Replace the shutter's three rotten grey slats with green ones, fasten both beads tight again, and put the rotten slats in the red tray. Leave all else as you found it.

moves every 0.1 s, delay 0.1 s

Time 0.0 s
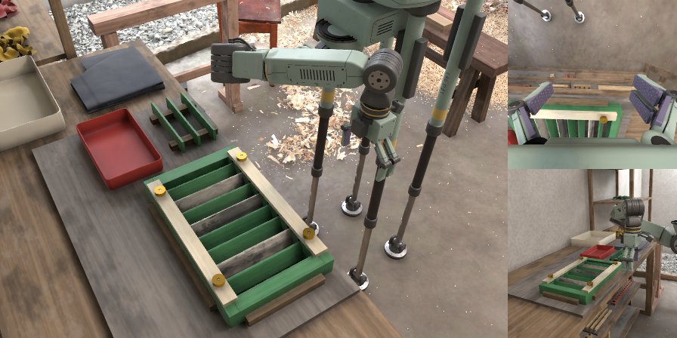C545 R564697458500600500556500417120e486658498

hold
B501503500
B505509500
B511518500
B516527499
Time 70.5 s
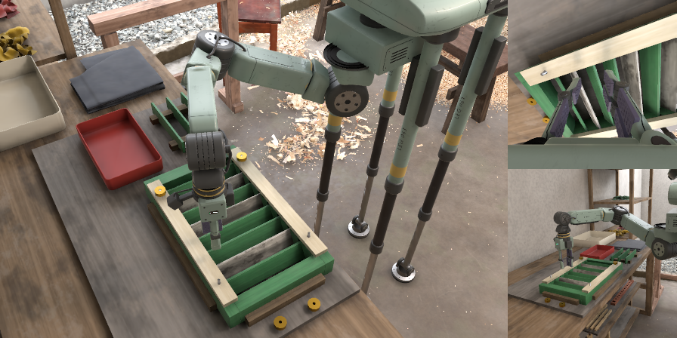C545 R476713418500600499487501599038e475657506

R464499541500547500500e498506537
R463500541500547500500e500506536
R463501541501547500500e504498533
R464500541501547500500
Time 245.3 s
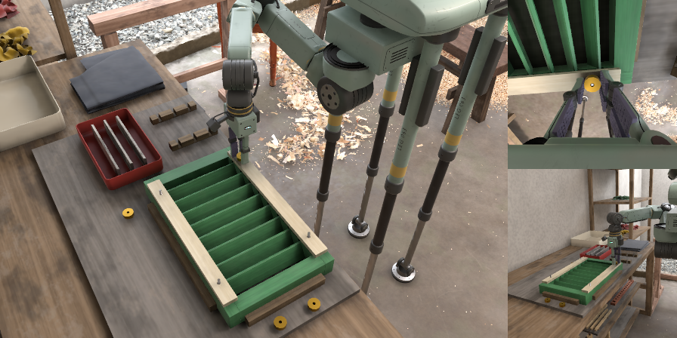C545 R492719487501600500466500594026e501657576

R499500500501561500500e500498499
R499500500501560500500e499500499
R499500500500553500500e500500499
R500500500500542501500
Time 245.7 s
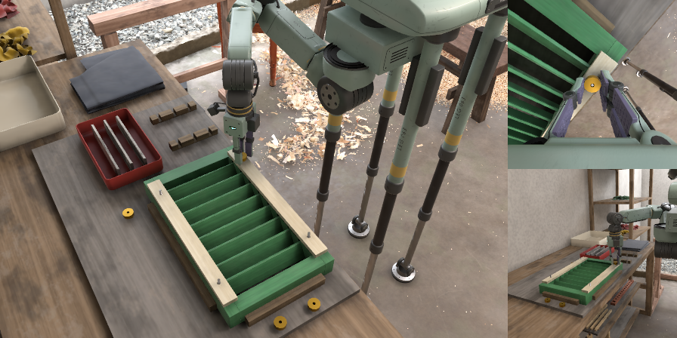C545 R492719487501600500549499587027e500657576

R500500501500524500500e504492498
R500500500501509500500
hold
hold
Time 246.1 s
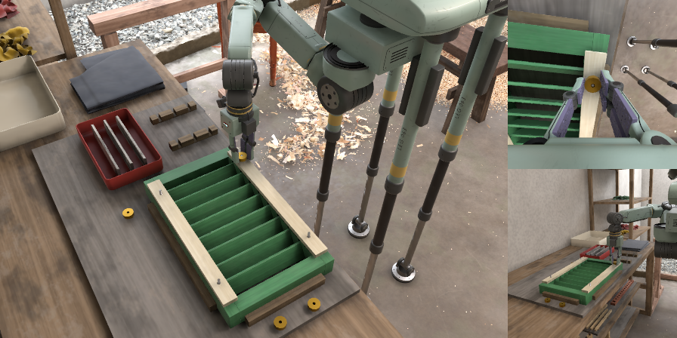C545 R491719487500600500579500561026e502655576

R500500500500510500500
R500500500500518500500
R500500500500514500500
hold
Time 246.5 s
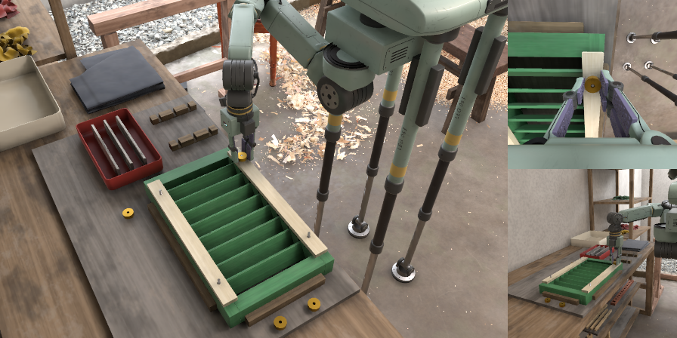C545 R491719487500600501586500551026e503653576

R500500499
hold
R500500499499501500513
hold
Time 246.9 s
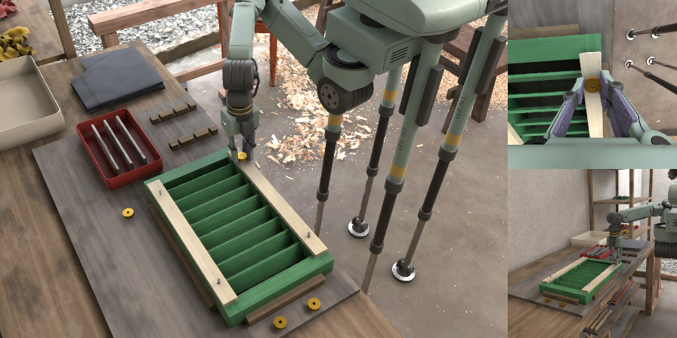C545 R491719487500600501588500547025e503652576

R500500499500500500500
hold
hold
hold
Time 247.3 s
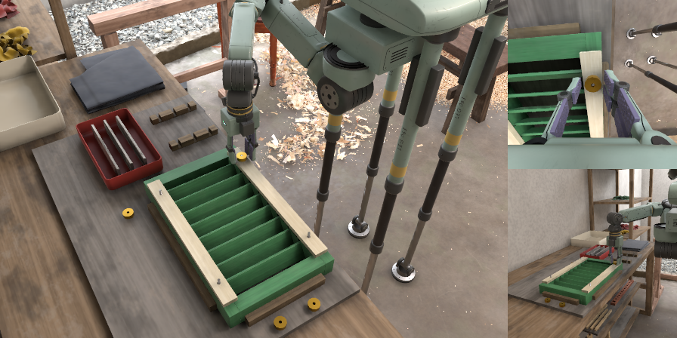C545 R491719486500600500589500546039e503652576

R500492500500493500500
R499485500500486500500
R494486497500483500500
R487491493500481500500e487510494
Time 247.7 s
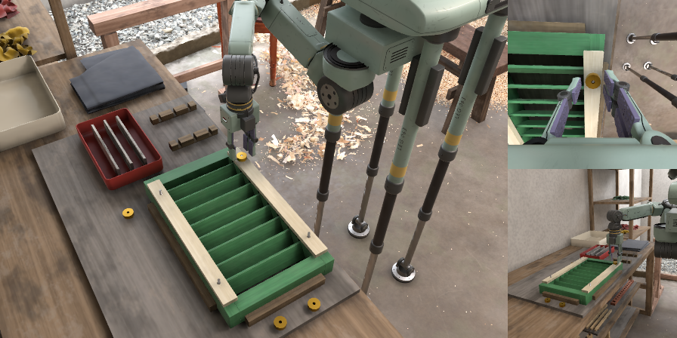C545 R491715486500600500582500557039e503652576

R474494487500474499500e477516486
R461496481500467500500
R453499477500462500500
R450500475500460500500
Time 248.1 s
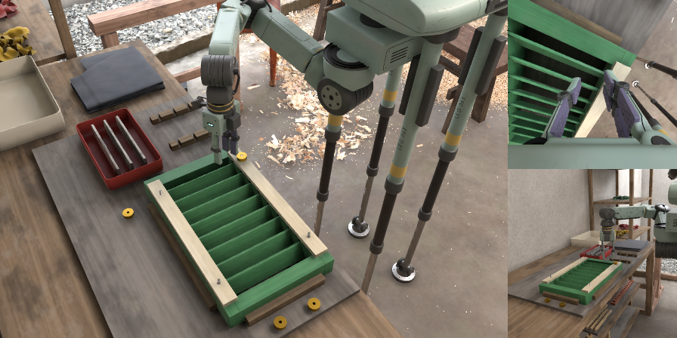C545 R478713480501600500551500586039e494658570

R449500474500459501500
R449500474500460501500
R448500474499460501500
R447500474499459501500
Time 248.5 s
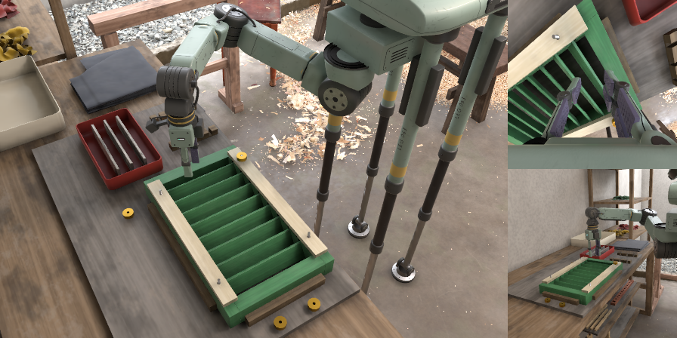C545 R456713469502600501493499600039e482665556

R449501475500460502500
R448502474500457502500
R449508475499454501500
R453515477499451501500
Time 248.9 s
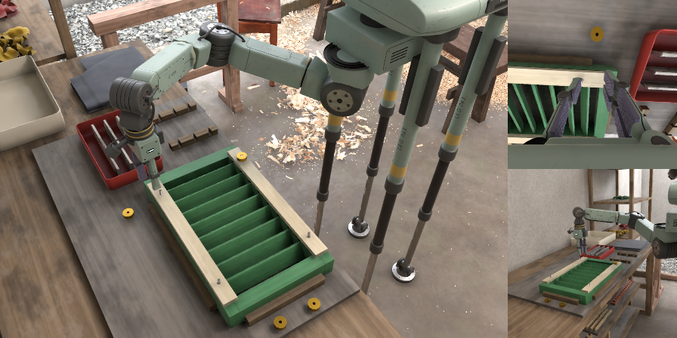C545 R435713458501600501436500577039e474669539

R463525482499450502500
R475531488499453502500
R488528494499466502500
R495521498500478501500
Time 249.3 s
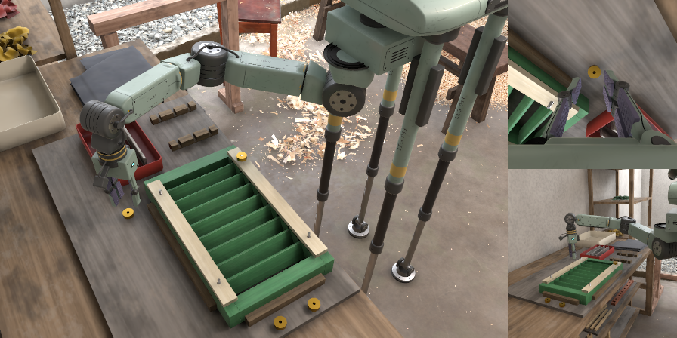C545 R421724451501600500402501518039e470675525

R499510500500489501500
hold
R500500500
hold
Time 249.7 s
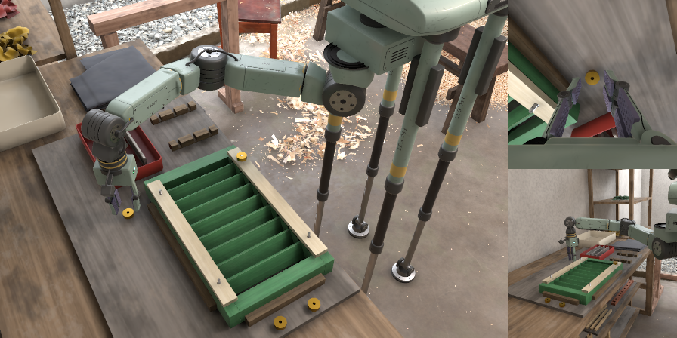C545 R420728451500600500400500504039e470678525

hold
R500506500
R500512499
R500514499
R500512499500500500462
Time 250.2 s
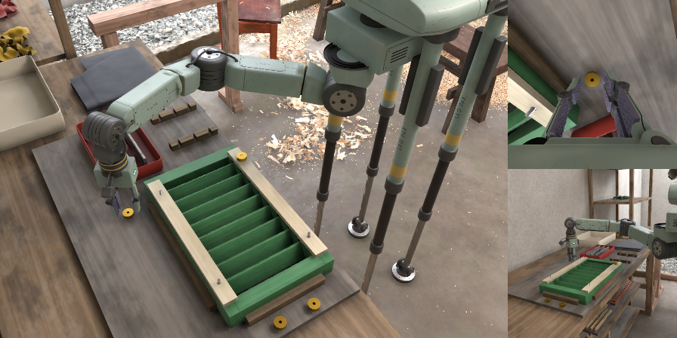C545 R420730450500600500400500504039e470680525

R500507499
hold
hold
hold
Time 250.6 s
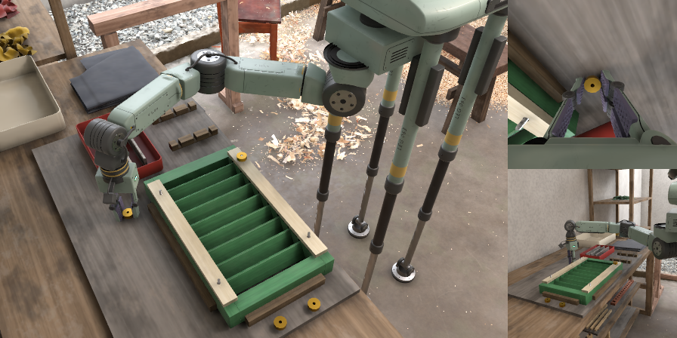C545 R420734450500600500400500504026e470681525

R500494500500491500500
R500487500500480500500
R500478500499467500500
R501472501500457500500
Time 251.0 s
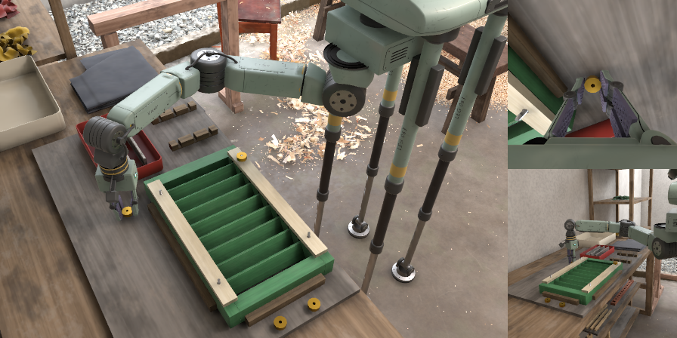C545 R420733450500600500400500495026e470680525

R502469501500452499500
R503469500500450499500
R504471501500450500500
R506473501500450500500e503484500
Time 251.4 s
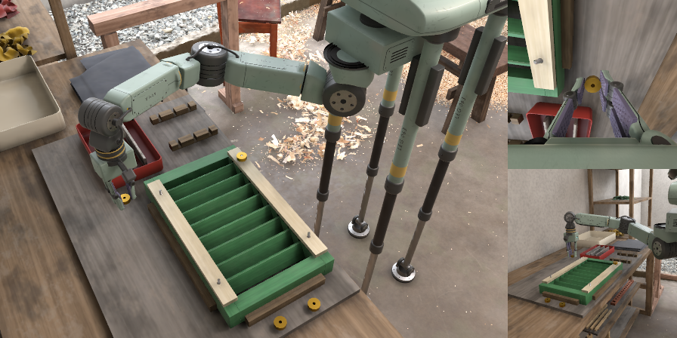C545 R421719450501600500429500429026e470674524

R509476502500450500500e504482503
R513479503500450500500e504484506
R519483505500450500500e506482512
R525488506500450500500e506487517
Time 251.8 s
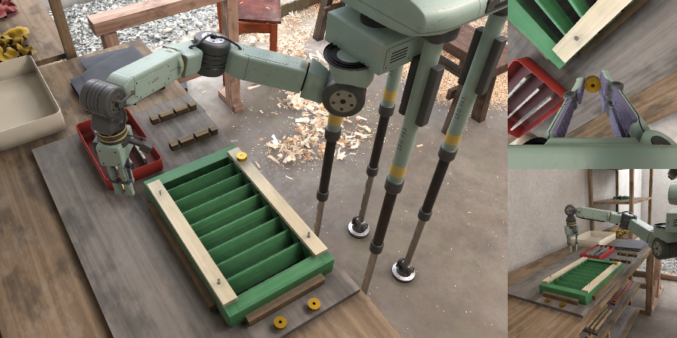C545 R425708451500600500496500400026e472667526

R530494507500453499500
R530499507500459499500
R523500505500469499500
R516500504501480499500
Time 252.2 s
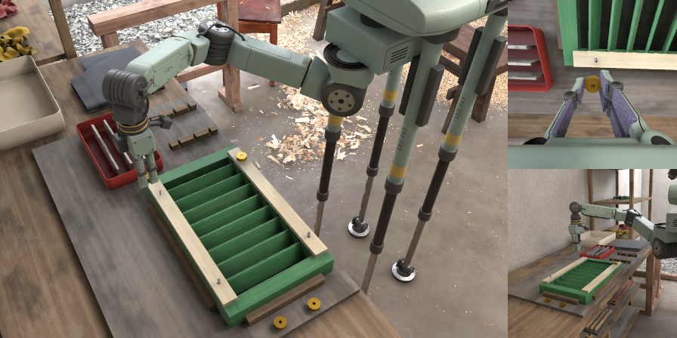C545 R436705454500600500555500417026e474665534

R508500502501490500500
R502500500500497500500
R500500500
hold
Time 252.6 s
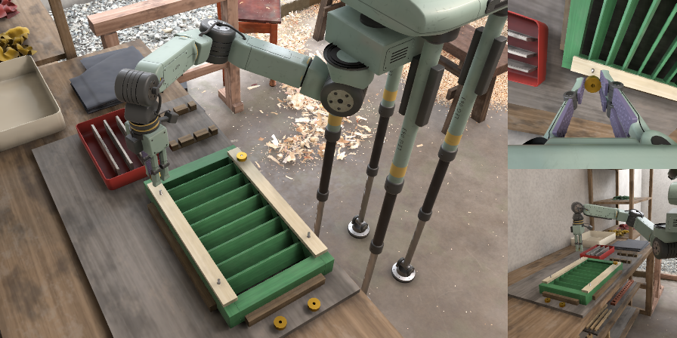C545 R441705455500600501575500434026e474665536

hold
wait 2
R501508501
R503515502
R502519502
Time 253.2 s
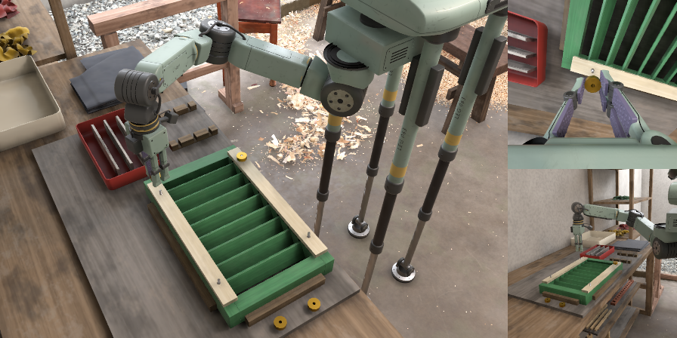C545 R442706455500600500575500434026e474666537

R501519501
R500516500
R500510500
R500508501
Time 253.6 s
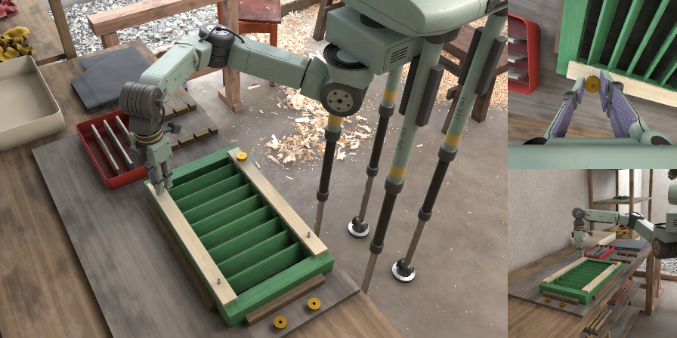C545 R442714456500600500575500434026e474670538

R500507500
R500504500
hold
hold
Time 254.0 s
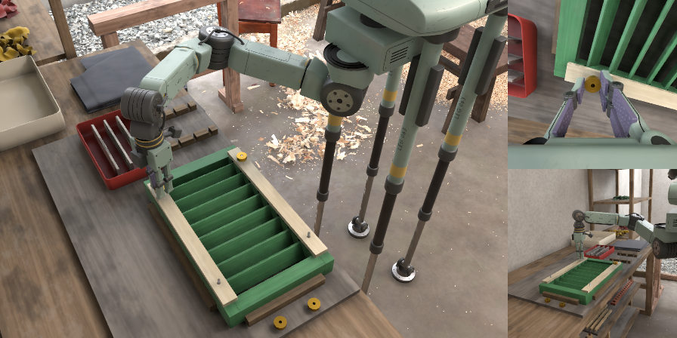C545 R442717456500600501575500434026e474671539

R500502500
R500505500500504500500
R500504500500525500500
R500501500500547500500
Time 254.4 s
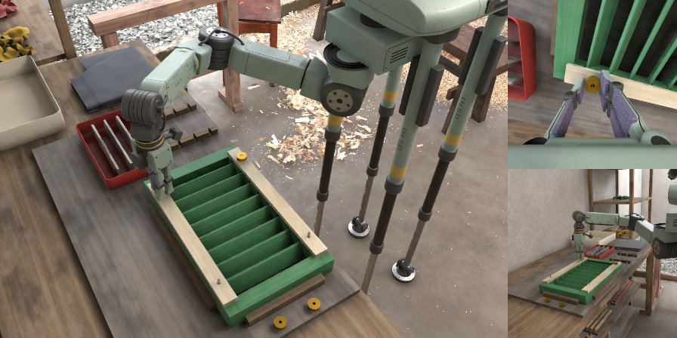C545 R442718456500600500570500429026e473672539

R500501500500559500500
R500501500500561500500
R500501500501560500500
R499501500501560500500
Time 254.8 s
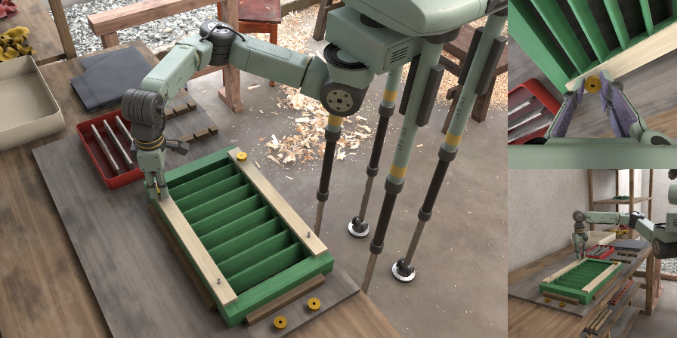C545 R442718456500600500503500400026e474669539

R499501500501561501500
R499501500501562501500
R499501501501560500500
R499501501501560500500
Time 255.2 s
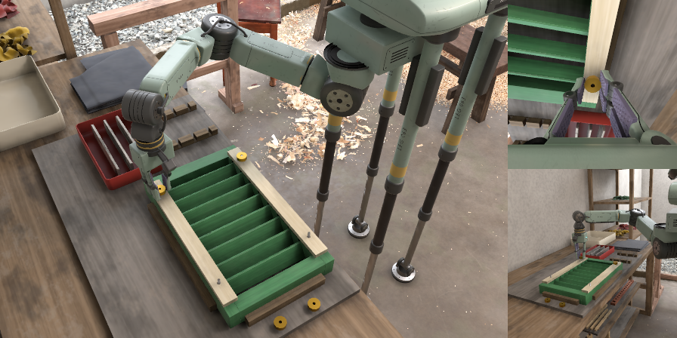C545 R442718456500600500417500444026e475664539

R499501501501560500500
R499501501501561500500
R499501501501560500500e502492498
R499501502501560500500e500499500
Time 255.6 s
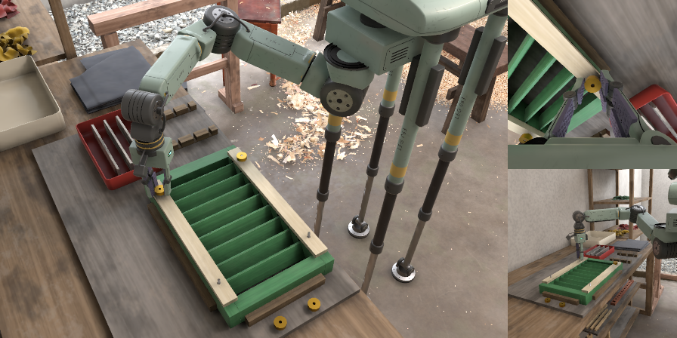C545 R442718455500600500404500529026e477659539

R500501502501562500500
R500501502501561500500e499502499
R500501502501561500500e499503500
R500501502501560500500e500500500
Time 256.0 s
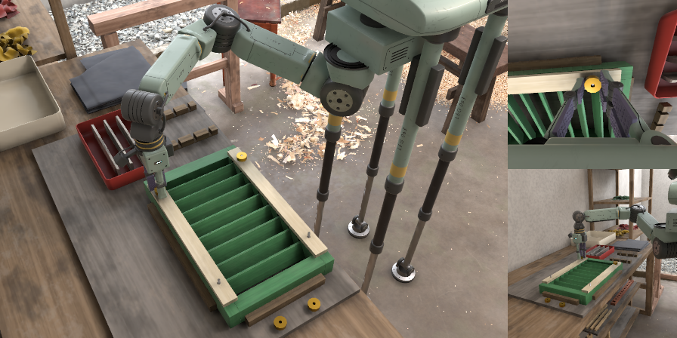C545 R442718455500600500454500589026e477658539

R500501502501561500500e499502500
R501501502501561500500
R501501501501561500500e499502499
R501501501501561499500e499503499
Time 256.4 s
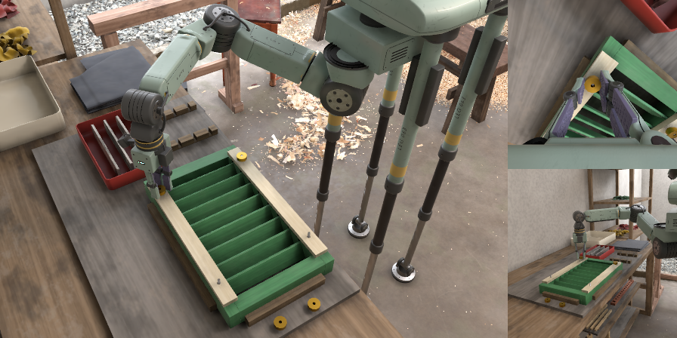C545 R442718456500600500551500586026e477658539

R501501501501560499500
R501501501501556500500
R501501501501536500500
hold
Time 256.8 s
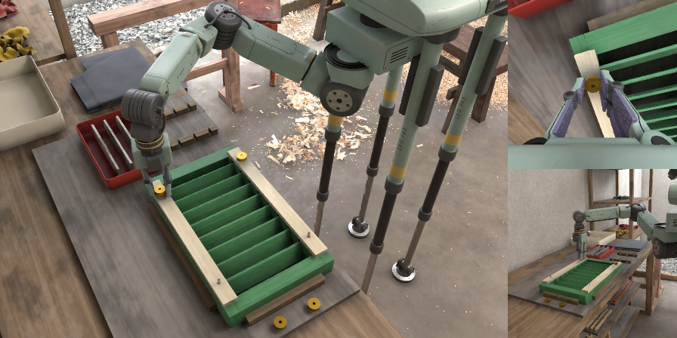C545 R442718456500600500598500520026e478655539

R501501500500502499500
hold
R501501500501496500510
R501501500501475499500
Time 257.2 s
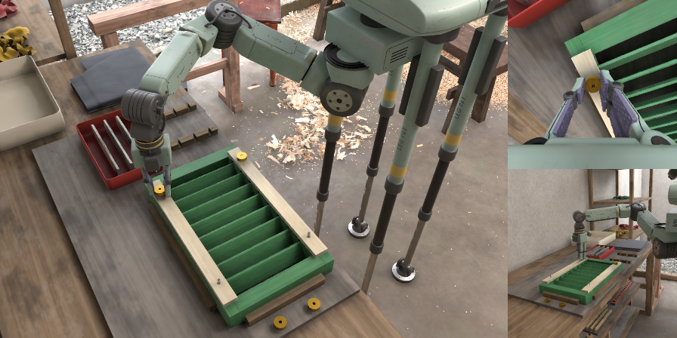C545 R442718456500600500599500516026e478655538

R501501500500452499500
R500501500499442499500
R500500500500439500500e494517501
R500500499500440500500
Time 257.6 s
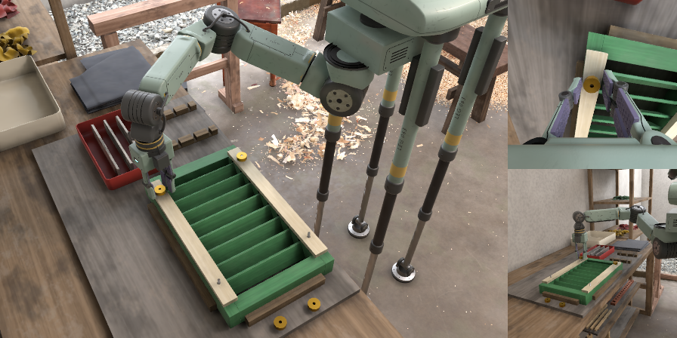C545 R442719456501600500567499574036e477659539

R500500499500440500500
R499500500500440500500
R500500500500440500500
R500500500500441499500
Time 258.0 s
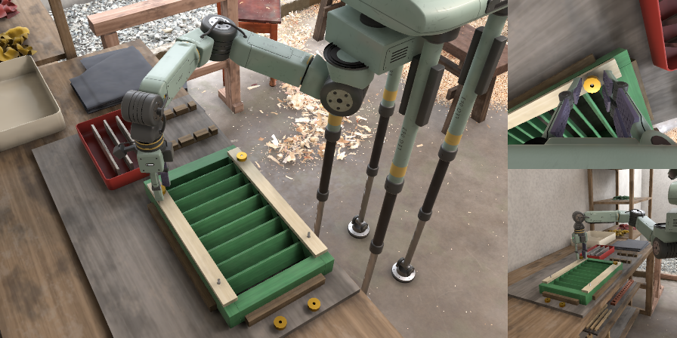C545 R442719456500600501484499599036e475665539

R500500500500440499500
R500500500500439500500
R500500500499440500500
R500500500500440500500
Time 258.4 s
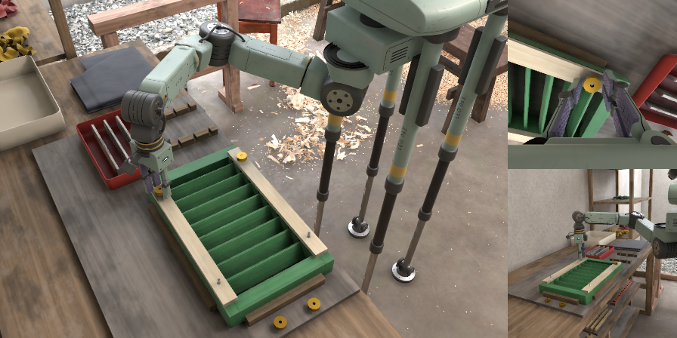C545 R442719456500600501413500550036e474669539

R500500500500440500500
R500500499500440499500
R500500500500440499500
R500500500500440500500e501497501
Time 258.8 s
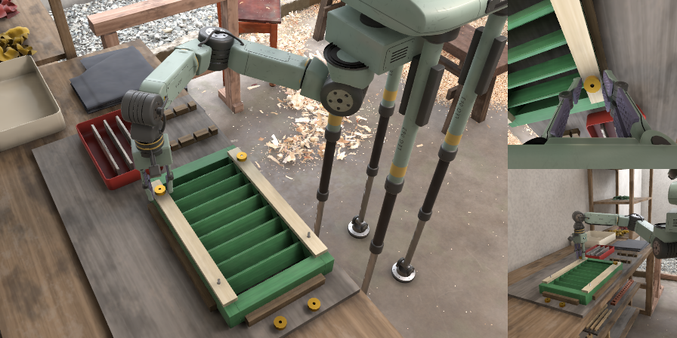C545 R442719455500600500403500475036e473672539

R500500500500439500500
R500499500500440500500
R500500500500441499500
R500500500500441499500e500498499
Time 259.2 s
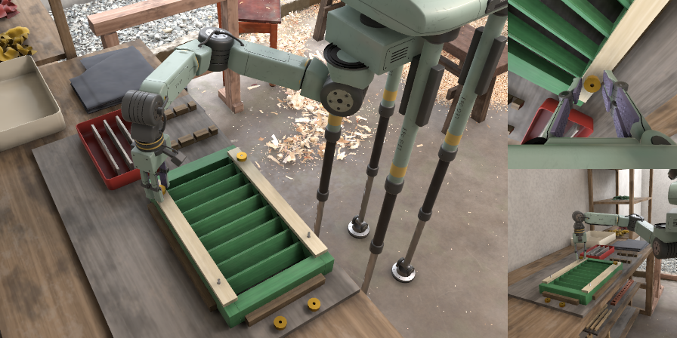C545 R442718455500600501469501405036e473673539

R500500500500440500500e502491501
R500500500499441500500
R500500500500444500465
R499500500500460500500
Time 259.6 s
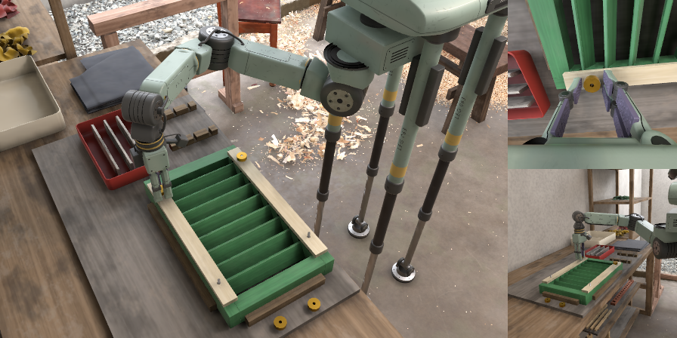C545 R442719455500600500553500415036e473672539

hold
R500500500500518500500
R500500500500546500500
R500500500500558500500
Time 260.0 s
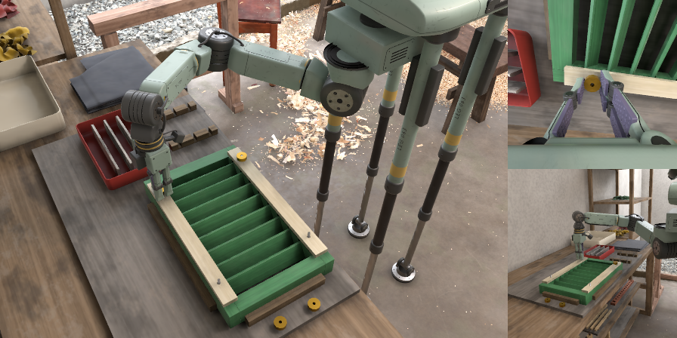C545 R442718455500600500556500417026e473673539

R500500500500561500500
R500500500500561500500
R500500500500560500500
R500500499500560500500
